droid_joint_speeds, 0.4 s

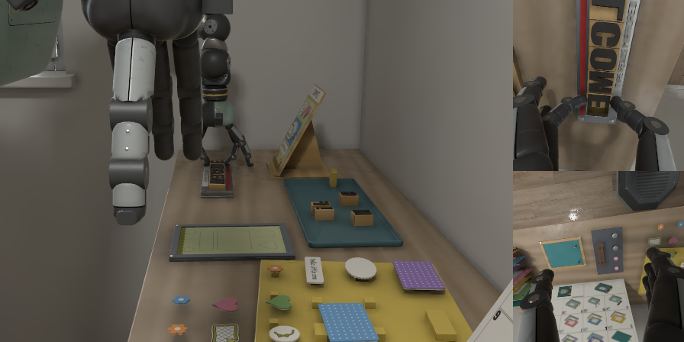R joints 5 125 -9 121 -69 28 32, 366 -481 292, 0 0 -100, 0 100 0, 126, tips 0 -75 145, 23 74 147, 0 74 147, -23 74 147. L joints 87 90 -111 104 -65 -6 106, 358 539 36, 2 1 -100, -100 -6 -2, 31, tips 0 26 144, 23 -78 145, 0 -23 146, -23 -77 145. Torso joints 779. Base. Camera 434 -887 398, 1 96 -26, 100 -1 1

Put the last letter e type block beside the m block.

[0.00, 0.00, 0.00, 0.00, 0.00, 0.00, 0.00, 0.00, 0.000, 0.000, 0.000, 0.000, 0.000, 0.000, 0.000, 0.000, 0.000, 0.000, 0.000, 0.000, -0.02, -0.01, -0.01, 0.00, 0.03, -0.01, 0.01, 0.87, 0.000, 0.000, 0.000, 0.000, 0.000, 0.000, 0.000, 0.000, 0.000, 0.000, 0.000, 0.000, 0.000, 0.000, 0.000, 0.000]
